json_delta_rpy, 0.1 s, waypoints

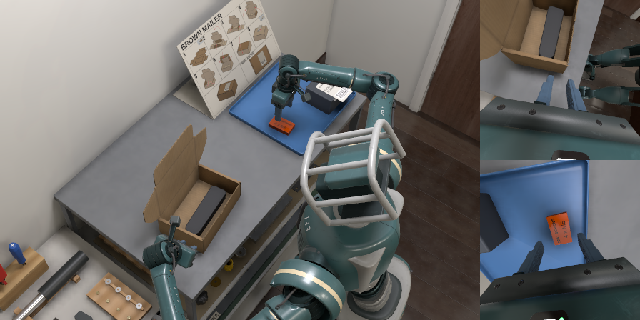R 411 -443 90, 0 0 -100, 7 100 0, 66. L 420 176 120, 0 -62 -78, -100 1 -1, 26. Base. Camera -81 859 1666, 27 -53 -80, -88 -47 2

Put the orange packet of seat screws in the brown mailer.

{"right": {"position": {"x": 0.3, "y": 0.7, "z": -2.4}, "rotation": {"roll": -0.3, "pitch": -0.1, "yaw": 0.6}}, "left": {"position": {"x": 0.0, "y": -0.1, "z": 0.0}, "rotation": {"roll": 0.1, "pitch": -0.3, "yaw": -0.1}}, "base": {"forward": 0.3, "left": 0.2, "turn_left": 0.0}}
